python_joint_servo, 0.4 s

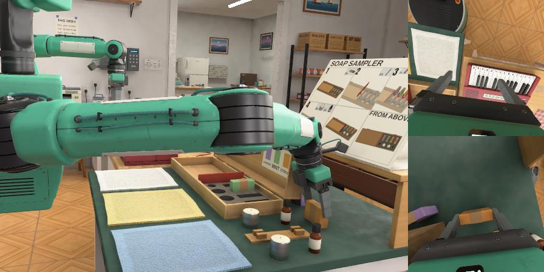R joints 99 33 -107 76 -93 68 -130, 767 -233 46, 30 -2 -95, -10 -99 -1, 75. L joints 29 122 -13 125 123 -89 23, 339 468 239, 0 0 -100, 0 100 0, 110. Torso joints 455. Base. Camera 153 -957 379, 36 92 -17, 93 -36 5
right.servo_j([1.734, 0.577, -1.870, 1.324, -1.618, 1.192, -2.262])
right.gripper.move(0.075)
left.servo_j([0.506, 2.121, -0.235, 2.174, 2.147, -1.555, 0.393])
left.gripper.move(0.110)
torso.move(0.455)
base.move(0.000, 0.000, 0.000)

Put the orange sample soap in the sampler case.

right.servo_j([1.738, 0.577, -1.870, 1.327, -1.619, 1.197, -2.259])
right.gripper.move(0.070)
